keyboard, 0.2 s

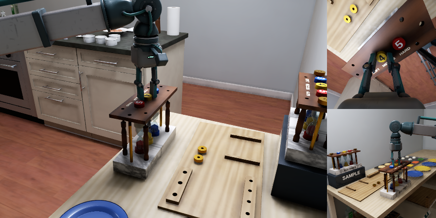R -43 290 710, 0 100 0, -88 0 -48, 26. Base. Camera 488, 1 43 90, 100 -1 0

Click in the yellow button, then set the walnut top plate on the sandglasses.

> f5 x3
